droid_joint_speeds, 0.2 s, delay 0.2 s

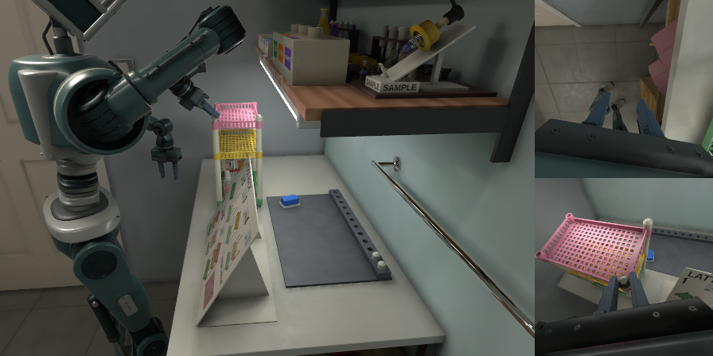R joints 122 10 -107 123 67 -82 -63, 418 6 371, 72 0 -70, 0 -100 0, 20. L joints 32 62 -64 117 -125 78 98, 331 270 62, 0 0 -100, 70 -71 0, 46. Torso joints 502. Base. Camera -88 -990 670, 53 73 -44, 81 -59 0

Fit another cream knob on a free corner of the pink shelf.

[-0.08, -0.04, -0.08, -0.02, -0.10, 0.02, 0.06, 1.00, 0.00, -0.01, 0.00, -0.02, 0.01, 0.00, -0.01, 0.58, -0.001, 0.000, 0.000, 0.00]
